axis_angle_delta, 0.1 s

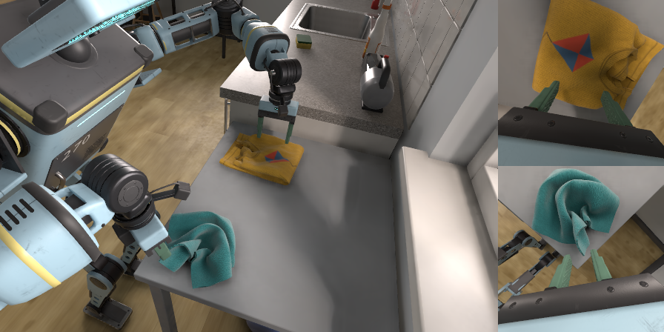R 425 -206 893, 12 18 -98, 83 -56 0, 36. L 539 285 861, 0 -9 -100, -100 -8 0, 79. Base. Camera 662 -496 1437, -18 72 -67, 95 31 8

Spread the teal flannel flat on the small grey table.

right position: 0.0 0.0 0.0; rotation: -0.95 0.27 -0.13 0.1
left position: -1.2 -2.1 1.5; rotation: -0.71 0.00 0.71 2.8; gripper: 7.2
base: 0.0 0.0 0.0
